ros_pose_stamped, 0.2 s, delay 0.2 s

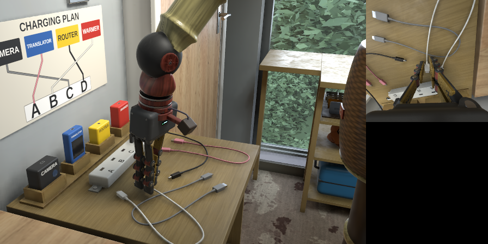R 625 398 33, 12 -6 -99, 32 95 -1, 15. Base. Camera 378 1036 457, 24 -89 -39, -96 -26 1
pose: {position: {x: 0.6250, y: 0.3978, z: 0.0330}, orientation: {x: 0.162, y: 0.984, z: -0.018, w: 0.066}}
gripper: {position: 0.0150}
base: {forward: 0.0000, left: 0.0000, turn_left: 0.000}

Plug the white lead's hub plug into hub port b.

pose: {position: {x: 0.6285, y: 0.3954, z: 0.0551}, orientation: {x: -0.105, y: 0.989, z: -0.041, w: 0.093}}
gripper: {position: 0.0000}
base: {forward: 0.0001, left: 0.0000, turn_left: 0.000}
